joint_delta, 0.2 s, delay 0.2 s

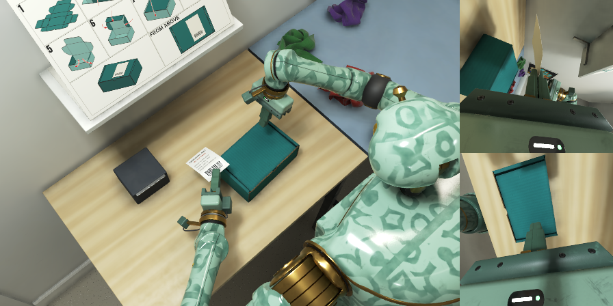R joints 61 14 -48 94 113 -135 15, 486 -37 177, -3 25 -97, 99 10 -1, 0. L joints 15 61 -46 123 111 13 26, 451 162 156, 74 -66 -12, 18 2 98, 0. Torso joints 325. Base. Camera 27 419 1253, 37 -27 -89, -63 -78 -3

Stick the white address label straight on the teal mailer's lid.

R500501500501501500501501 L630367267539644747138499 B500500500
